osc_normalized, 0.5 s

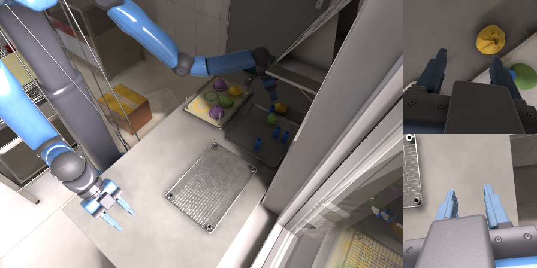R 500 -248 146, 57 1 -82, 0 -100 -1, 42. L 616 569 81, 32 28 -91, 64 -77 0, 67. Base. Camera 821 -302 848, -35 50 -79, 82 57 -1

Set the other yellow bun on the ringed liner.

[0.000, 0.000, 0.000, 0.000, 0.000, 0.000, 0.11, 0.282, -0.016, -0.287, -0.002, -0.003, -0.010, -0.37, 0.000, 0.000, 0.000]
